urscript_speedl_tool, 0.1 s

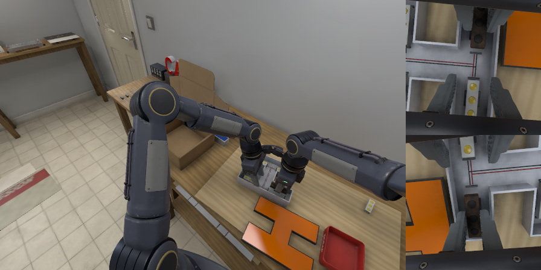R 280 596 356, 0 100 0, 53 0 85, 17. L 214 607 399, 32 93 -19, -53 1 -85, 44. Base. Camera 666, 0 69 72, 100 0 0

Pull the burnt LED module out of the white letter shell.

speedl(in_tool([-0.001, 0.001, -0.007, 0.00, 0.00, 0.00]), a=5) # right
rq_move(255) # right
speedl(in_tool([0.000, 0.000, 0.000, 0.00, 0.00, 0.00]), a=5) # left
rq_move(153) # left
set_base([0.000, 0.000, 0.00])
